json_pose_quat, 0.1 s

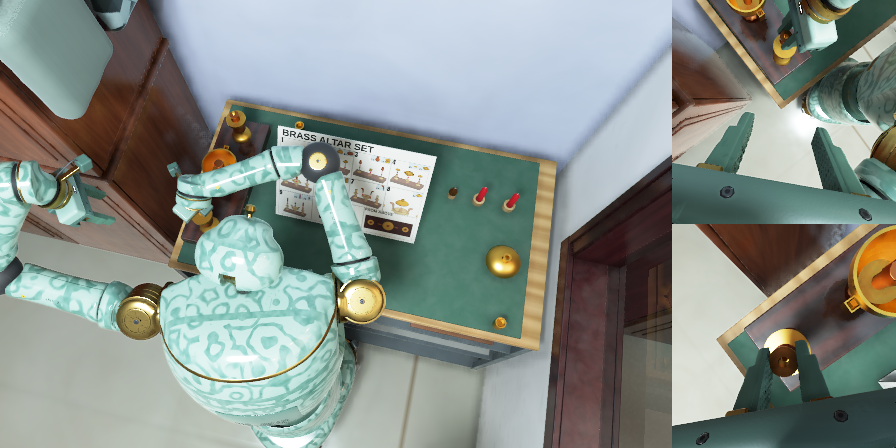R 422 171 199, 23 26 -94, 75 -66 0, 23. L 342 312 410, 13 -29 -95, -92 -39 -1, 58. Base. Camera -115 -197 1444, 35 0 -94, -6 -100 -2
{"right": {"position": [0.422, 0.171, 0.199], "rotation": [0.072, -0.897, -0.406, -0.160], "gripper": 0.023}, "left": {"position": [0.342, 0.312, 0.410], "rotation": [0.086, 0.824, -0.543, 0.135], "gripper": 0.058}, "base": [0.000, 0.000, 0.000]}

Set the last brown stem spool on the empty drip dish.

{"right": {"position": [0.423, 0.171, 0.189], "rotation": [0.072, -0.897, -0.406, -0.161], "gripper": 0.001}}
